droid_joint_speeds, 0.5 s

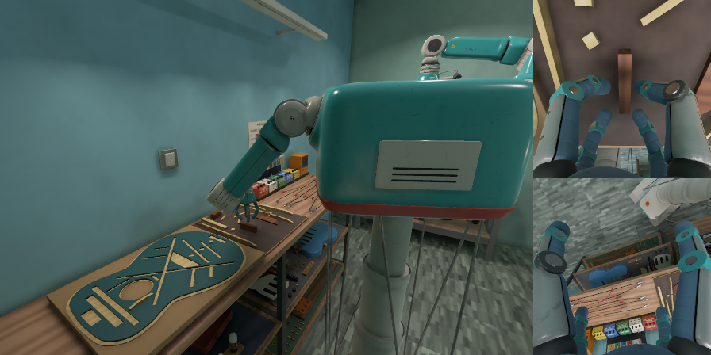R joints 109 65 -72 109 -59 99 161, 372 -196 534, 0 0 -100, 0 100 0, 126, tips 0 -73 123, 72 0 123, 0 72 123, -72 0 123. L joints -3 41 3 99 -139 96 23, 322 491 79, 0 0 -100, 94 34 0, 38, tips 0 26 123, 26 0 123, 0 -25 123, -26 0 123. Torso joints 656. Base. Camera -662 253 556, 95 14 -28, 14 -99 -2

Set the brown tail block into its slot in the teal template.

[0.00, 0.00, 0.00, 0.00, 0.00, 0.00, 0.00, 0.00, 0.000, 0.000, 0.000, 0.000, 0.000, 0.000, 0.000, 0.000, 0.000, 0.000, 0.000, 0.000, 0.02, 0.06, -0.07, -0.01, 0.05, -0.04, 0.06, 0.70, 0.000, 0.000, 0.000, 0.000, 0.000, 0.000, 0.000, 0.000, 0.000, 0.000, 0.000, 0.000, 0.000, 0.000, 0.000, 0.000]
